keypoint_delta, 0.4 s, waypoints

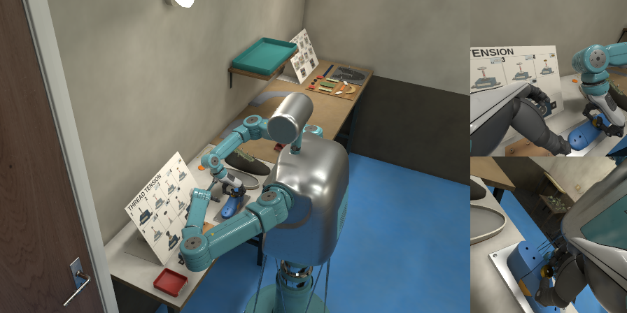R 20 1330 1519, 0 100 0, 98 0 -21, 16, tips 16 25 107, 17 68 108, 6 44 74. L -90 1218 1383, 49 70 51, 81 -16 -57, 85, tips 15 3 125, 21 -96 125, 4 -96 126. Base. Camera 1405, 1 59 81, 100 -2 0

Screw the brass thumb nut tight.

R501501501516500498485500503t501506500i500495500m500500499 L500500500503499498496501503t500501500i500500500m500499500 B500500500
